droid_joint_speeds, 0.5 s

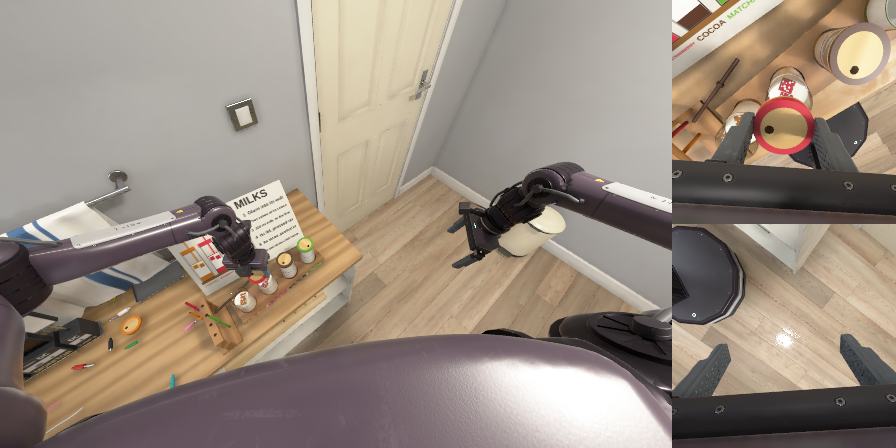R joints 42 90 -62 103 -62 8 33, 387 -420 250, 9 25 -96, 94 -34 0, 110. L joints 73 41 -101 94 -68 -14 131, 446 180 168, 0 0 -100, -20 -98 0, 57. Torso joints 891. Base. Camera 128 -15 831, 57 -10 -82, -18 -98 0

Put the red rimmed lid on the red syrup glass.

[0.00, 0.00, 0.00, 0.00, 0.00, 0.00, 0.00, 0.00, -0.02, -0.06, 0.00, -0.07, 0.02, 0.00, -0.01, 0.57, 0.000, 0.000, 0.000, 0.000]
